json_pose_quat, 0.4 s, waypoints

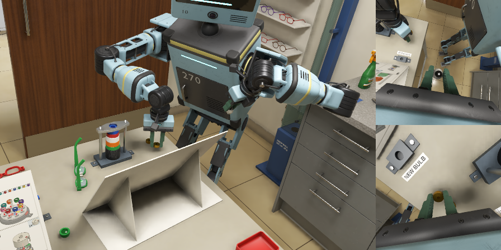R 437 17 35, -1 -1 -100, 64 -77 0, 25. L 316 237 242, -20 -49 -85, -93 36 1, 23. Base. Camera 1400 677 888, -74 -41 -54, -55 83 12
{"right": {"position": [0.437, 0.017, 0.035], "rotation": [0.003, 0.941, 0.338, -0.005], "gripper": 0.025}, "left": {"position": [0.316, 0.237, 0.242], "rotation": [0.229, 0.543, -0.794, 0.151], "gripper": 0.023}, "base": [0.000, 0.000, 0.000]}

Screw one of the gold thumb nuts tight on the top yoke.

{"right": {"position": [0.444, 0.013, 0.175], "rotation": [0.003, 0.954, 0.300, -0.007], "gripper": 0.012}, "left": {"gripper": 0.014}}
